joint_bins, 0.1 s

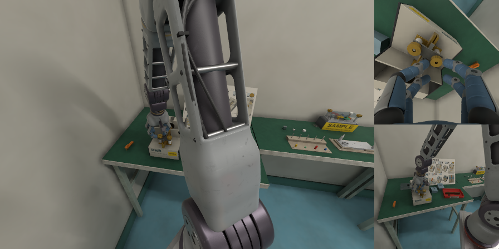R joints 25 20 127 0 16 -91, 730 -211 933, 26 -12 -96, 42 91 0, 27, tips 18 -22 147, 18 21 147, -18 21 146, -18 -21 146. Torso joints 403. Base. Head -50 37. Camera 270 123 1388, 51 -62 -60, -77 -64 0

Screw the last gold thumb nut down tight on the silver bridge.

131 129 127 149 131 85 55 128 128 128 128 128 128 128 128 128 128 128 128 128 128 128 128 128 128
